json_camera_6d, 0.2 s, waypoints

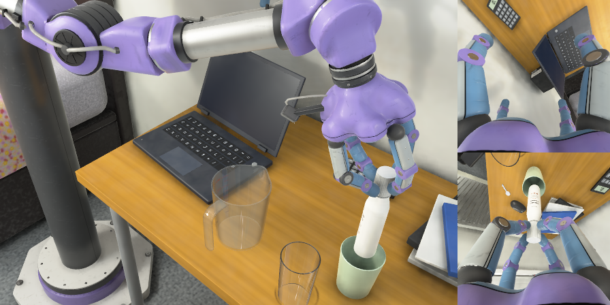R 242 41 690, 38 80 47, 84 -51 18, 25, tips 0 -23 179, 23 0 178, 0 22 178, -22 -1 178. L 175 -310 974, -1 78 63, -57 51 -65, 195, tips 0 110 179, 110 0 179, 0 -110 179, -110 0 179. Camera 742, 1 -78 -63
{"right": {"position": [0.242, 0.041, 0.690], "rotation": [-0.379, -0.329, 0.865, 0.844, -0.506, 0.178], "gripper": 0.025, "thumb": [0.000, -0.023, 0.179], "index": [0.023, 0.000, 0.178], "middle": [0.000, 0.022, 0.178], "ring": [-0.022, -0.001, 0.178]}, "left": {"position": [0.175, -0.310, 0.974], "rotation": [0.825, 0.359, -0.437, -0.566, 0.514, -0.645], "gripper": 0.195, "thumb": [0.000, 0.110, 0.179], "index": [0.110, 0.000, 0.179], "middle": [0.000, -0.110, 0.179], "ring": [-0.110, 0.000, 0.179]}}

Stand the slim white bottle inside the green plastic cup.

{"right": {"position": [0.241, 0.072, 0.715], "rotation": [-0.382, -0.324, 0.865, 0.846, -0.500, 0.187], "gripper": 0.010, "thumb": [0.000, -0.009, 0.172], "index": [0.004, -0.001, 0.168], "middle": [-0.001, 0.005, 0.169], "ring": [-0.005, -0.001, 0.169]}, "left": {"position": [0.175, -0.310, 0.974], "rotation": [0.825, 0.360, -0.437, -0.566, 0.514, -0.645], "gripper": 0.195, "thumb": [0.000, 0.110, 0.179], "index": [0.110, 0.000, 0.179], "middle": [0.000, -0.110, 0.179], "ring": [-0.110, 0.000, 0.179]}}
